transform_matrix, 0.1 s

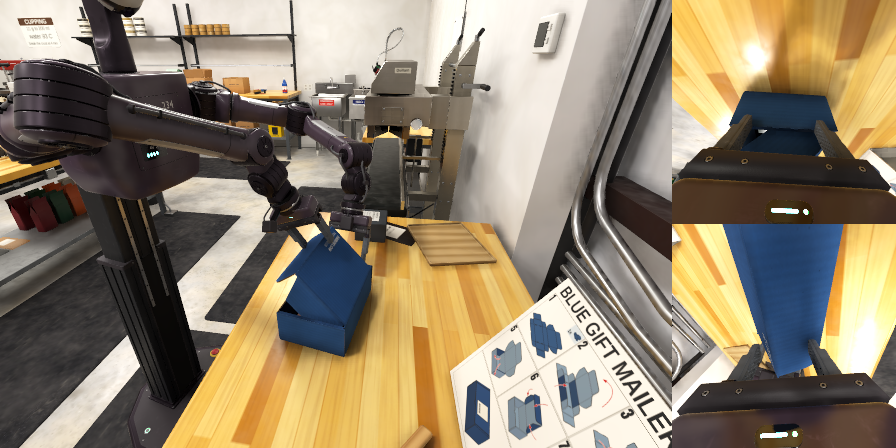R 522 38 187, 34 35 -87, -93 -2 -38, 68. L 567 136 91, 1 -43 -90, 100 0 1, 90. Base. Camera 817 -598 596, -32 83 -46, 94 35 0
right matrix: 0.154 -0.926 0.345 0.522 -0.935 -0.023 0.354 0.038 -0.320 -0.377 -0.869 0.187; gripper: 0.068
left matrix: 0.002 1.000 0.010 0.567 0.904 0.003 -0.427 0.136 -0.427 0.010 -0.904 0.091; gripper: 0.090
base: 0.000 0.000 0.000

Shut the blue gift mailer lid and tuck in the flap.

right matrix: 0.140 -0.941 0.308 0.531 -0.937 -0.025 0.350 0.037 -0.321 -0.337 -0.885 0.173
left matrix: -0.004 1.000 0.000 0.566 0.906 0.004 -0.424 0.136 -0.424 -0.001 -0.906 0.087
